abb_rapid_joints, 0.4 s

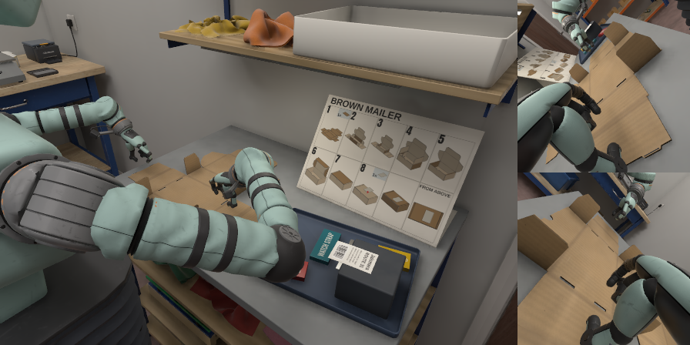R joints 52 48 -49 98 105 -63 -20, 485 -80 847, 3 15 -99, 16 98 15, 29, tips 13 11 90, 13 68 92, 5 37 62. L joints 32 62 -25 90 131 -80 -46, 477 279 844, 3 -18 -98, -16 97 -18, 29, tips 12 -11 91, 13 -68 91, 5 -37 63. Torso joints 226. Base. Camera -60 -647 1415, 66 53 -52, 62 -78 -1
T_ROB_R: MoveAbsJ [52.0,47.8,-48.6,98.3,105.4,-62.6,-19.8], vmax, fine, tool0;
T_ROB_R: g_MoveTo 29.1;
T_ROB_R: Set_thumb [12.7,10.9,90.5];
T_ROB_R: Set_index [12.9,68.2,91.6];
T_ROB_R: Set_middle [5.3,37.0,62.4];
T_ROB_L: MoveAbsJ [32.2,61.6,-25.1,90.1,130.9,-80.0,-45.6], vmax, fine, tool0;
T_ROB_L: g_MoveTo 29.0;
T_ROB_L: Set_thumb [12.5,-10.8,90.6];
T_ROB_L: Set_index [12.9,-68.0,91.3];
T_ROB_L: Set_middle [5.3,-36.9,62.6];
Set_torso [226.4];
Set_base [0.0,0.0,0.0];

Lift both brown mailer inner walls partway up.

T_ROB_R: MoveAbsJ [44.3,55.6,-42.1,96.0,116.3,-64.2,-34.0], vmax, fine, tool0;
T_ROB_R: g_MoveTo 29.4;
T_ROB_R: Set_thumb [12.6,10.4,90.3];
T_ROB_R: Set_index [12.9,68.1,91.5];
T_ROB_R: Set_middle [5.3,37.0,62.6];
T_ROB_L: MoveAbsJ [33.4,58.1,-26.2,83.1,129.8,-81.3,-49.9], vmax, fine, tool0;
T_ROB_L: g_MoveTo 30.4;
T_ROB_L: Set_thumb [12.6,-9.4,90.5];
T_ROB_L: Set_index [12.5,-69.3,91.3];
T_ROB_L: Set_middle [5.3,-36.9,61.8];
Set_base [0.0,-0.2,0.0];
